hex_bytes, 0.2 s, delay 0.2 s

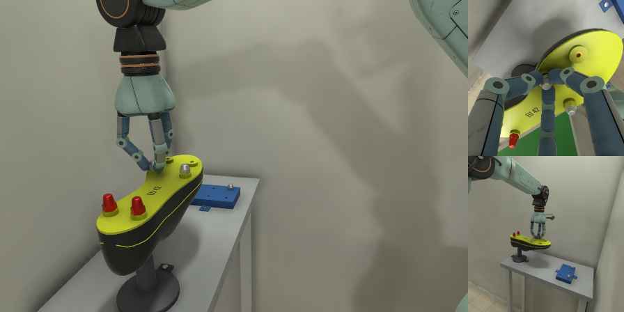R -145 190 497, 0 100 0, 100 0 2, 11, tips 0 -13 146, 13 4 146, -9 9 146. Base. Camera 368, -1 34 94, 100 3 0

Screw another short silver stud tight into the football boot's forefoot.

8038047D88068047DBEAA7FA78482F8A582B841796885840800800800
